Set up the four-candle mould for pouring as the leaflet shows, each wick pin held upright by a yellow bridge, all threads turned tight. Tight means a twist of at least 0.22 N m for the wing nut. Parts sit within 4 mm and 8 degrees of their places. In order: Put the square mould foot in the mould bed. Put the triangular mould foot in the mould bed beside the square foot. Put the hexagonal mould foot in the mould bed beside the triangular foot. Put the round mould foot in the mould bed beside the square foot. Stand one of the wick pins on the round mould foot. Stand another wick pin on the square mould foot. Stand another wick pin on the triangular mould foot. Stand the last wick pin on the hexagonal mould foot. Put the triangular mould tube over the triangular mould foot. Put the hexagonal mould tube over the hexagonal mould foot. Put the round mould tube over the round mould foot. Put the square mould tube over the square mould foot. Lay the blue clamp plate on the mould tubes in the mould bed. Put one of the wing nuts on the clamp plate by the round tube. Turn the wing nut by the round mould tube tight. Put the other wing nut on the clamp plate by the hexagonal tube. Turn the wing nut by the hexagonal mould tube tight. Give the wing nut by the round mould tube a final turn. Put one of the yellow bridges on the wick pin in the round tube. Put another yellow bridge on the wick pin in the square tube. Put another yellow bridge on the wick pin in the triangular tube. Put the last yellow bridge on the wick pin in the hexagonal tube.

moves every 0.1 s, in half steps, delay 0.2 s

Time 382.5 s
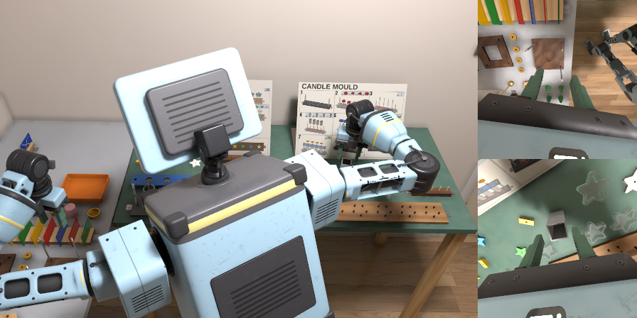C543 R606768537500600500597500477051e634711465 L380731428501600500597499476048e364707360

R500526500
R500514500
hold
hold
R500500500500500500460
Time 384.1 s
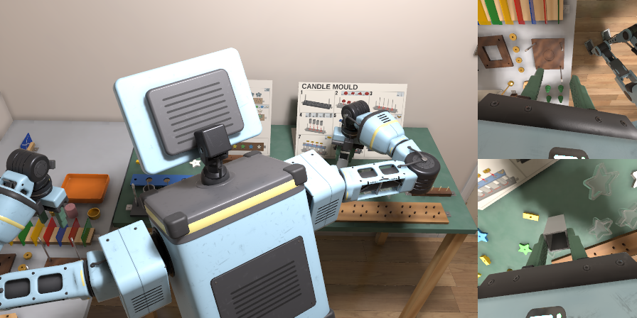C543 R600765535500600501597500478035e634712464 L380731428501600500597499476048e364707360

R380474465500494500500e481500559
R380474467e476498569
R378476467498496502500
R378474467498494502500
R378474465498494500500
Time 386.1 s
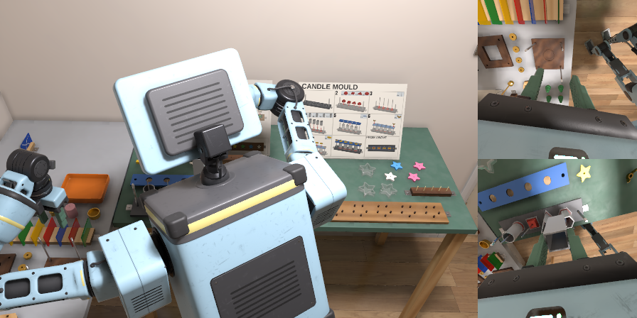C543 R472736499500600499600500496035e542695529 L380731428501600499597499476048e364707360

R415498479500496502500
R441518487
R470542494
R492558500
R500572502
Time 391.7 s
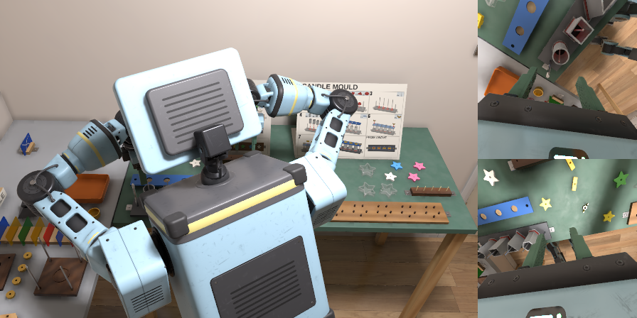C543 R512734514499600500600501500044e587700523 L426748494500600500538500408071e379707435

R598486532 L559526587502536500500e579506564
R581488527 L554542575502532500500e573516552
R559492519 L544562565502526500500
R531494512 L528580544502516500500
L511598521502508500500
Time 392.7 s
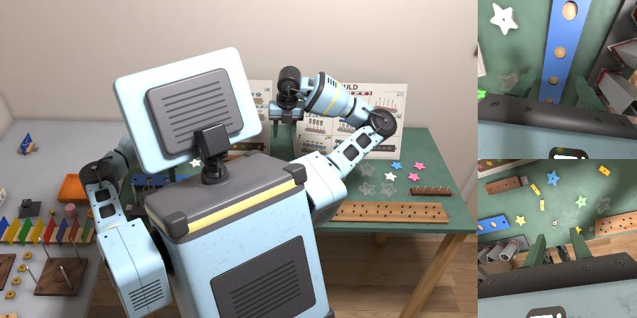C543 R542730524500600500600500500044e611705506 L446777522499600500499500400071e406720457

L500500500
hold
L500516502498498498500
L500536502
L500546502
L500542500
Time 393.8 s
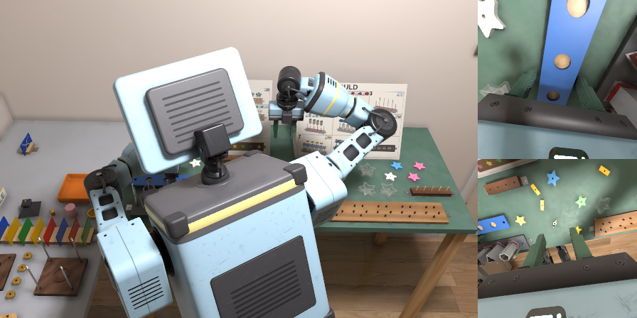C543 R542730524500600500600500500044e611705506 L446788523500600499500499400071e408727457

L500500500500500500460
L500500500500500500460
L500500500500500500490
L500500500500500500490
L500500500500500500490
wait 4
L498480500
L494456500
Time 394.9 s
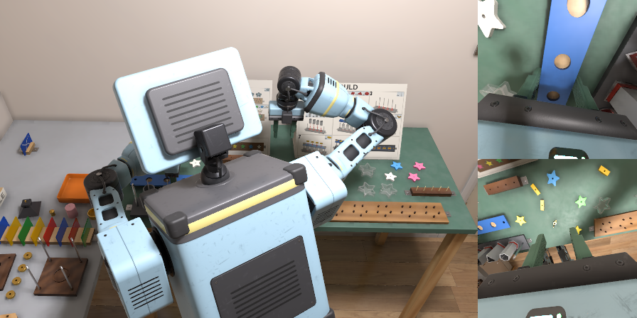C543 R542730524500600500600500500044e611705506 L446788523500600500500500400056e408727457

L482432501
L468422498
L456418498
L448422497
L446424497500500498500
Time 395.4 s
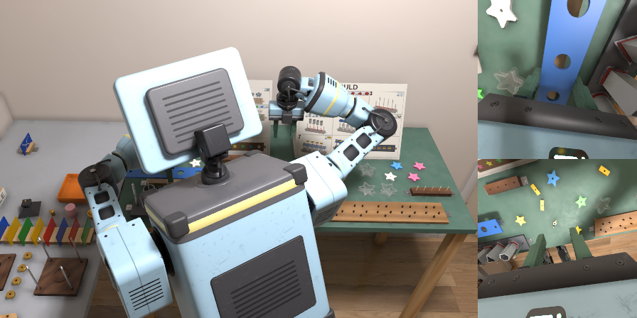C543 R542730524500600500600500500044e611705506 L442776523501600500500500400056e404721456

L448430497e473460484
L460446498e482464491
L474464501
L486482501
L496492500
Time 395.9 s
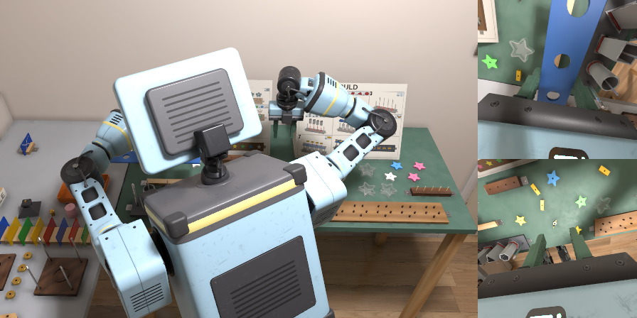C543 R542730524500600500600500500044e611705506 L429757522502600500500500400056e397711452

hold
hold
L513492487
L526484471
L545484450
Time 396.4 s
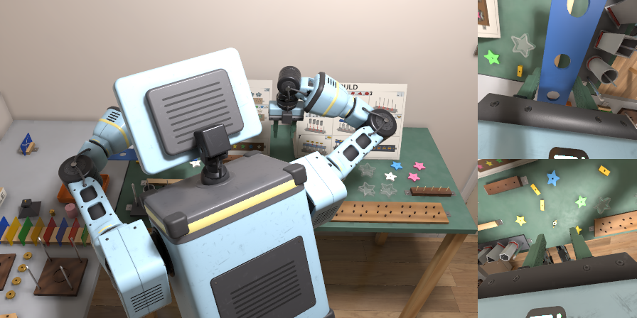C543 R542730524500600500600500500044e611705506 L427755522501600500500500400056e397710452

L560492433
L568498424e483502487
L568498422e488500491
L568496424e494500496
L564498429
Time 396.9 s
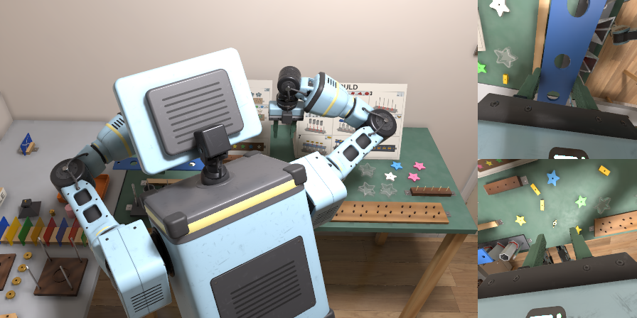C543 R542730524500600500600500500044e611705506 L442752506501600500500500400056e392710449

L545510452500500500500
L523522475
L509518490
hold
hold
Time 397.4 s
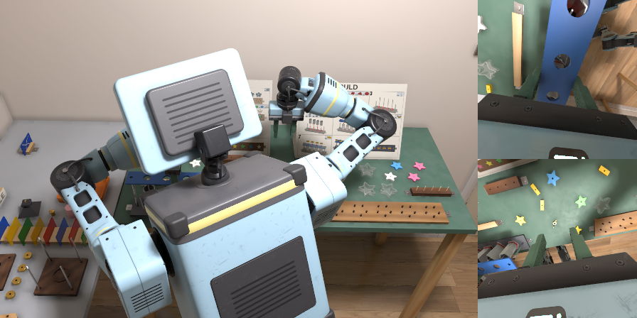C543 R542730524500600500600500500044e611705507 L454755493501600500500500400056e392712448

hold
L500502500
L500506500
L500508500
L500508500498500502500
L500508500
L500510500
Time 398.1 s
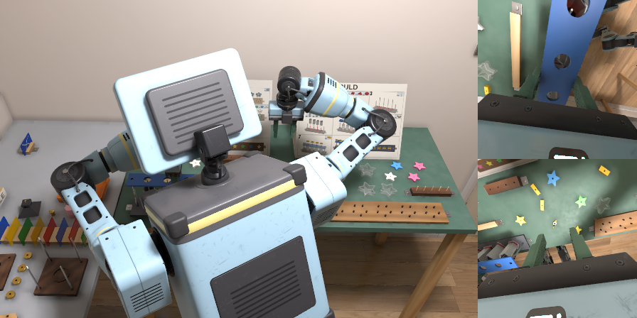C543 R542730524500600500600500500044e611705507 L454757493501600500500500400056e392713448

L500510498
L500508498
L500508500
L500508500
L500508500
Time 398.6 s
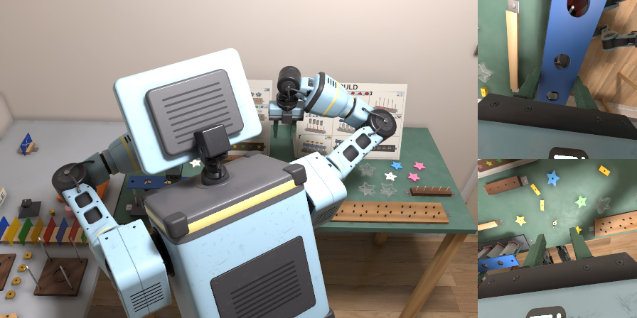C543 R542730524500600500600500500044e611705507 L454760492500600499500499400056e392714449

L500510500
L500510500
L500510500
L500508500
L500508500
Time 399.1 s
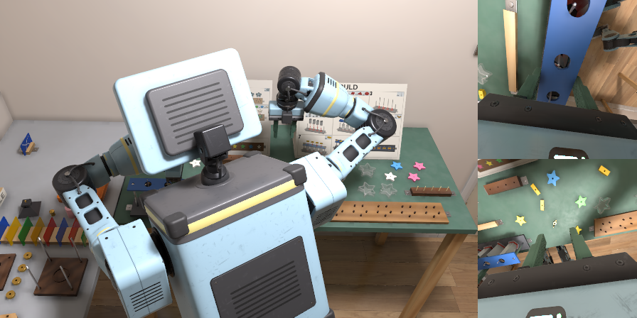C543 R542730524500600500600500500044e611705507 L454763493500600499500499400056e392716448

L500508500
L500510500
L500508500
L500510500
L500510500
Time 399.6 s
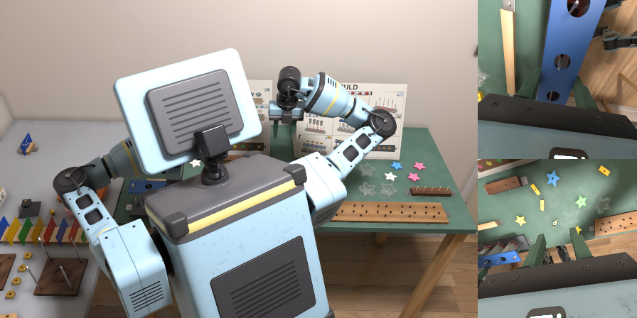C543 R542730524500600500600500500044e611705507 L454765492501600499500499400056e392718448

L500498500500500500500
L500498500500500502500
hold
hold
hold
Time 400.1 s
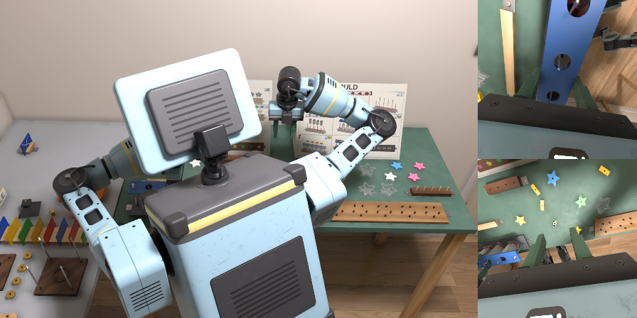C543 R542730524500600500600500500044e611705507 L454765492501600499500499400056e391718448

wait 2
L502500502
L502502502
L502504502
hold
L500502504
hold
L498502504
L496502502
hold
L496502500
L498502498
hold
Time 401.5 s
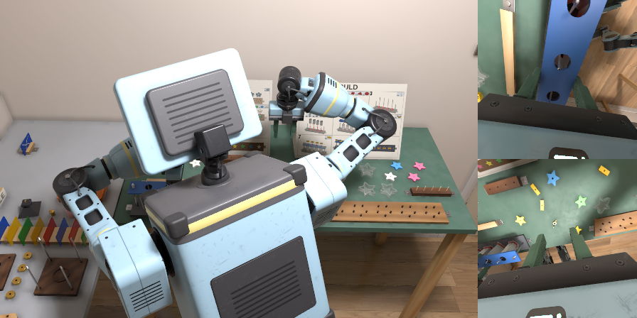C543 R542730524500600500600500500044e611705507 L454766492501600499500499400056e391718448

L500502498
L502502496
L504502498
hold
hold
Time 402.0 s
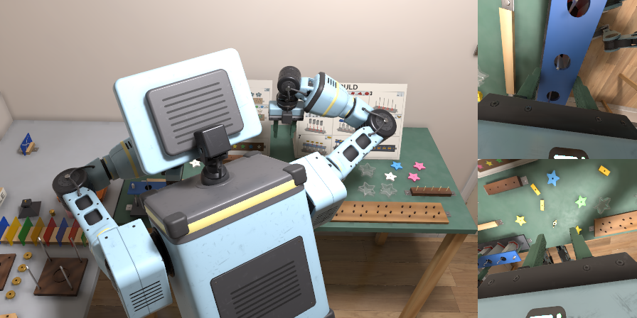C543 R542730524500600500600500500044e611705507 L454766492500600500500500400056e391718448

hold
L502500502
L500500502
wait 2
L500500500500500500510
L500500500500500500509
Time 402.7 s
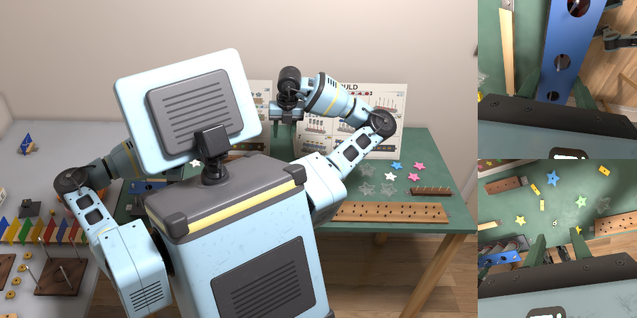C543 R542730524500600500600500500044e611705507 L454766492500600499500499400056e392718448

hold
hold
L500496500
L500476500500502498500
L500456500
L498448500
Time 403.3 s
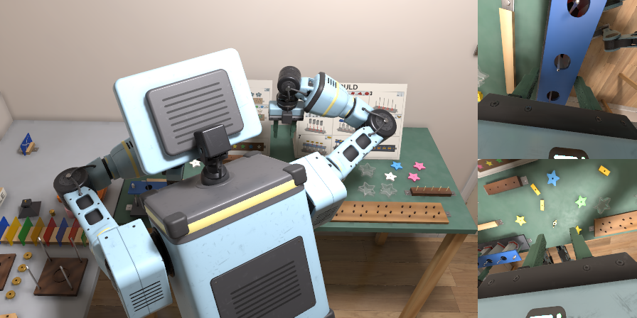C543 R542730524500600500600500500044e611705507 L454766492500600499500499400065e392718448

L500444500
L500428500e504448502
L500418500e506426500
L500430502e502438496
L500454500502500500500e504462498
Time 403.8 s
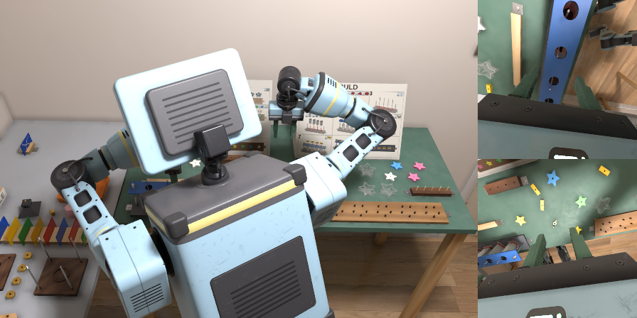C543 R542730524500600500600500500044e611705507 L454751492501600499499499400065e392709449

L500478500e500486498
hold
hold
hold
hold
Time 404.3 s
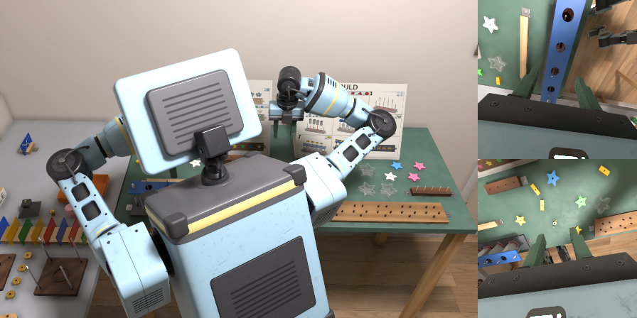C543 R542730524500600500600500500044e611705507 L454740492500600501500501400065e393700448

B500500499
B501499493
B503498483
B506496472
B508494461
B509492451
B511491442
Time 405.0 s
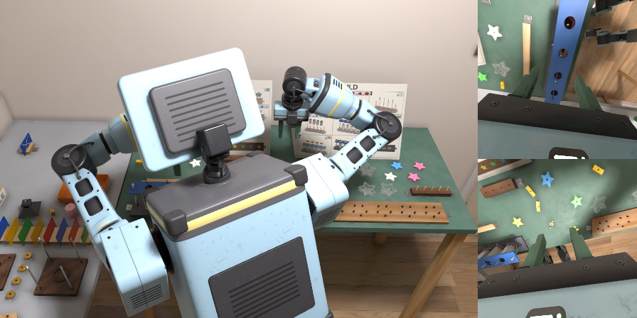C543 R548730524500600500600500495044e616705503 L458740496501600501495501400065e395700455

B512490435
B513489429
B514488425
B515488422
B515488421
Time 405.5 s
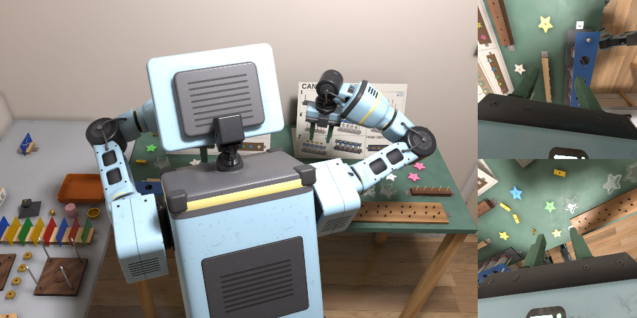C543 R576730520500600500596500473044e638705484 L482740512501600500473501404065e411700486

B514488421
B514488424
B513489428
B512490434
B511491441
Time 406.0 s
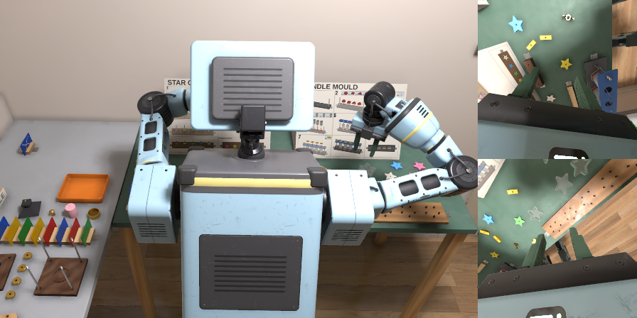C543 R607730506500600500586500449044e659705452 L514740524501600500449500414065e443700520

B510492450
B508494458
B506495468
B504497480
B501499492
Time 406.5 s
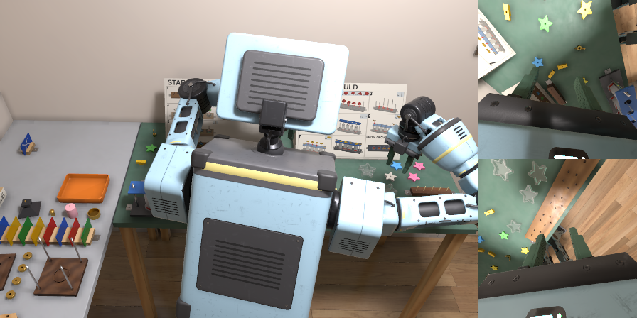C543 R631730488500600500572500430044e667705427 L545740527500600500430500429065e470700538

hold
hold
hold
hold
L482492507500490500465
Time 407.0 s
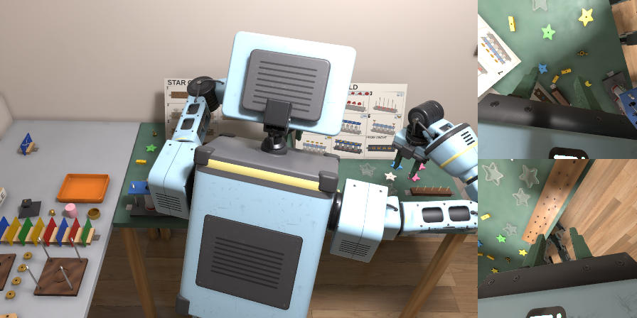C543 R634730484500600500569500428044e668705422 L550740526501600500427501431065e475700540

L457484514500478500500
L423484524500462500500e420482504
L394488532500448500500e386472496
L378490537500440500500e373476487
L374492539498438500500e373494479
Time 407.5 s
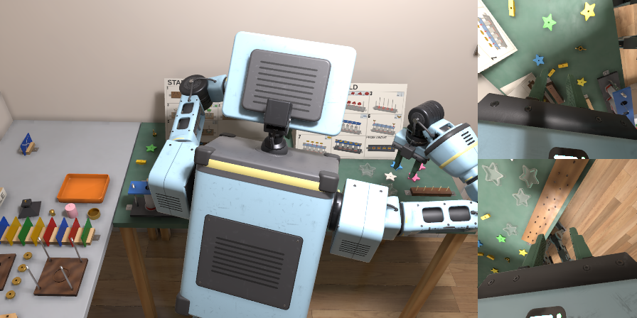C543 R634730484500600500569500428044e668705422 L541738529501600500439501421029e466698541

L374494539498436500500e377506471
L376492539500436502500e382504461
L377492543500438502500e390504454
L377492545498438502500e397510448
L379490549500436500500
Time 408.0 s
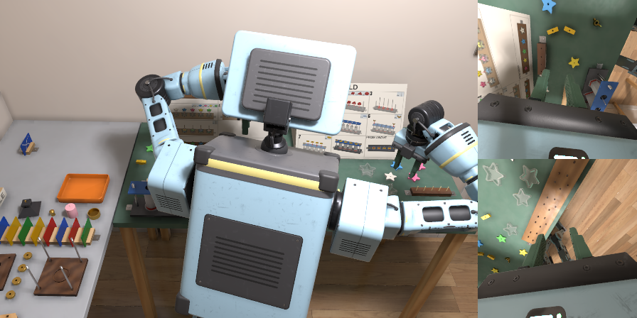C543 R634730484500600500569500428044e668705422 L507735539501600500493501400030e432696534

L379494551500436502500
L381492555500436502500
L383492558500438502500
L384492562500438502500
L386492566500436500500e468504466
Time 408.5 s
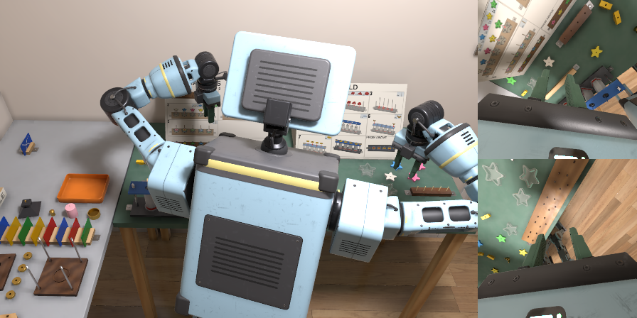C543 R634730484500600500569500428044e668705422 L477734551501600500545500411030e408700519

L388492568500436500500e477500475
L390492570502438502500e491498489
L392494572502438502500e498498498
L392494574500438502500e509494511
L392498576500436502500e517492517
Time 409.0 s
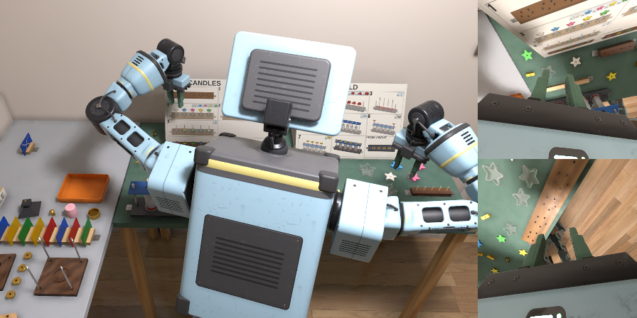C543 R634730484500600500569500428044e668705422 L443731570501600500590499457030e400702512

L398510572502440502500
L415540559502450502500
L437572545502464502500
L466596528502480502500
L487606513
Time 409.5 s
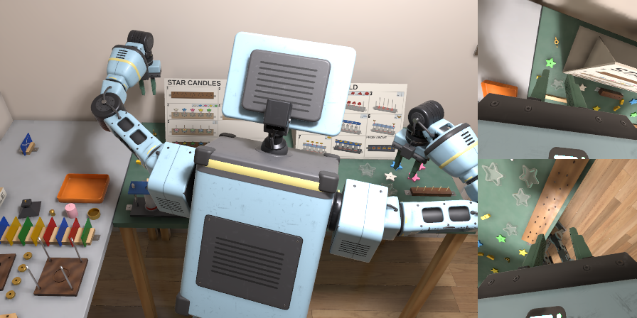C543 R634730484500600500569500428044e668705422 L416734588501600499599499511030e404701515

L500610504
L502608500
L502608500
L502604500
L502582500
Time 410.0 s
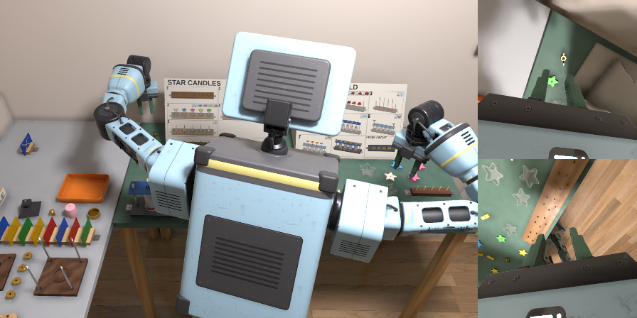C543 R634730484500600500569500428044e668705422 L411762591500600500598500520030e403711515

L500556500
L500528500
L500510500
hold
hold
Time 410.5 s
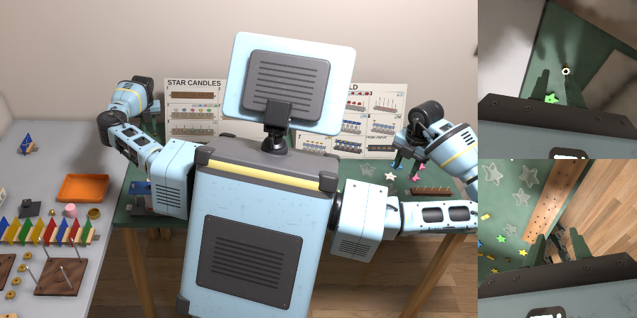C543 R634730484500600500569500428044e668705422 L411781591500600500598500520030e403717515

L512504505500504500500e506494506
L522512507500508500500
L522522507500508500500
L514530505500506500500
L506528502
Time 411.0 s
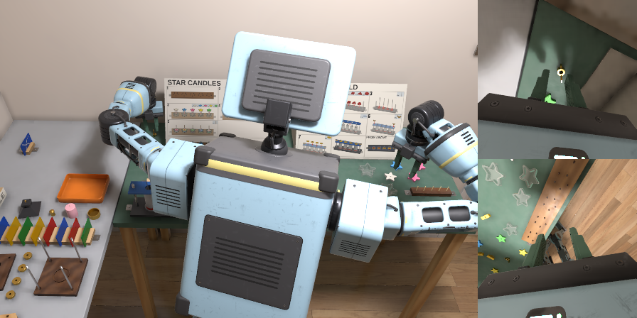C543 R634730484500600500569500428044e668705422 L414783592500600500599500516030e404717516

L502524500
L500514500
hold
L502500500
L500500500500500500471
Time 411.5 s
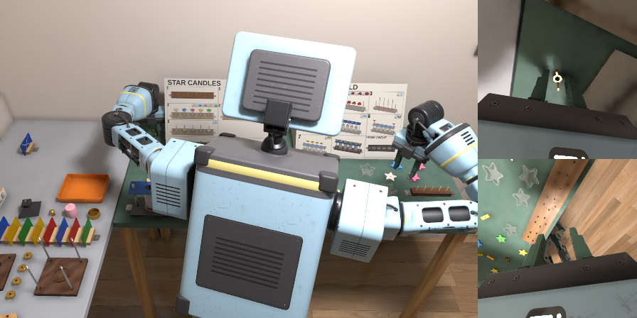C543 R634730484500600500569500428044e668705422 L415789593500600500599500514030e405719518

hold
L500500500
hold
hold
hold
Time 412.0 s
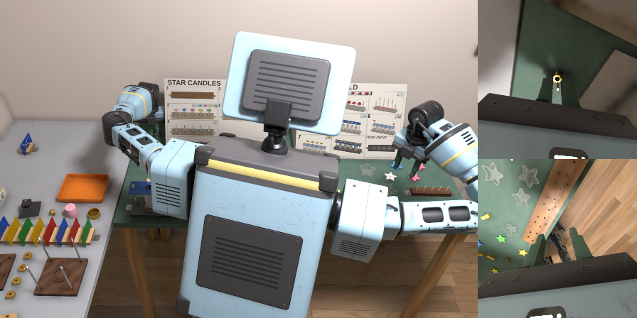C543 R634730484500600500569500428044e668705422 L415789593500600500599500514015e405719518

L500478498
L498452496
L495428486
L492416471
L488416459
L487424453
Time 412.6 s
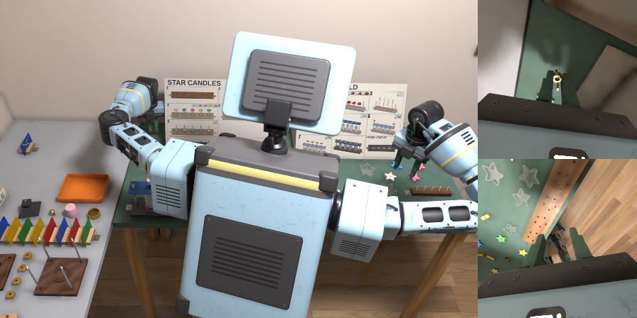C543 R634730484500600500569500428044e668705422 L415780591500600500599500514015e403716515

L488442459
L494460472
L497482486
hold
hold
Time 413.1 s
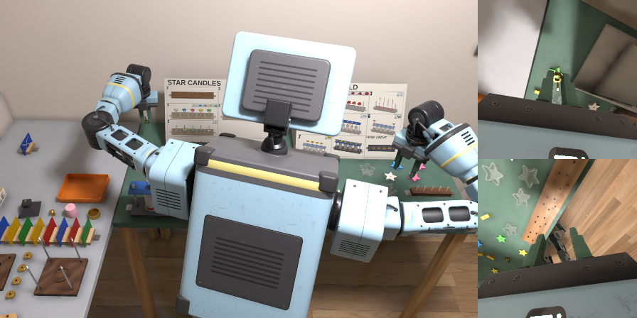C543 R634730484500600500569500428044e668705422 L412762581500600500599500514015e395712506

B499500501
B494496510
B486490527
B478482545
B471477557
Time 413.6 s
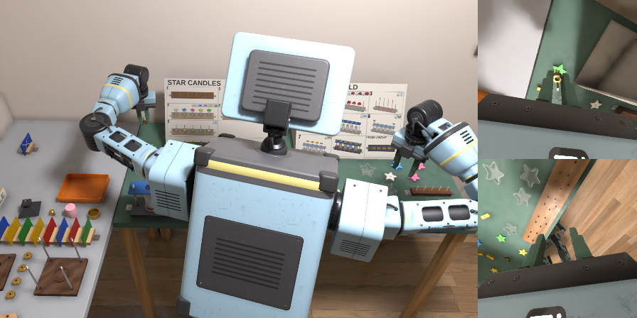C543 R633730485500600500570500429044e669705423 L409762577500600499599500516015e395712504

B468475562
B469476560
B475480550
B482486536
B492493517
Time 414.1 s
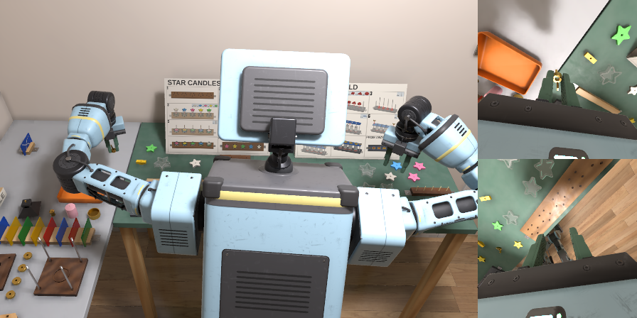C543 R627730489500600500584500445044e674705436 L388761532500600500593500537015e389712460

hold
hold
hold
hold
hold
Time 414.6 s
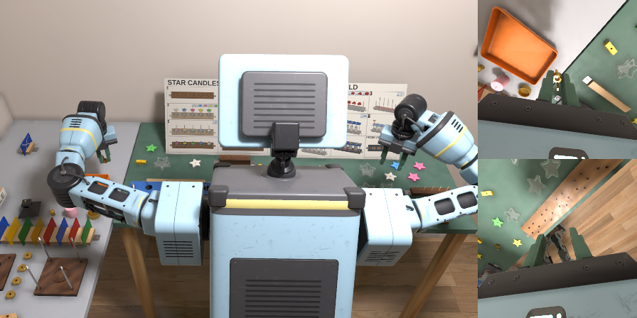C543 R625730491500600500586500449044e675705440 L385762523500600500591500541015e390712446

hold
hold
L511492491
L523482477500498500500
L542480458
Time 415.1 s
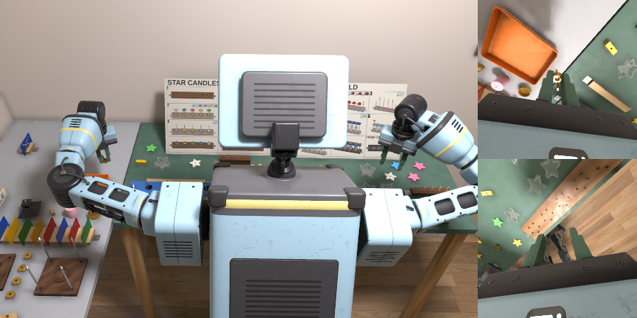C543 R625730491500600500586500449044e675705440 L385761522500600500591500541015e390712446

L559486443500496500500
L568490434
L572492432498496498500
L570492434498496498500
L565492440498496498500
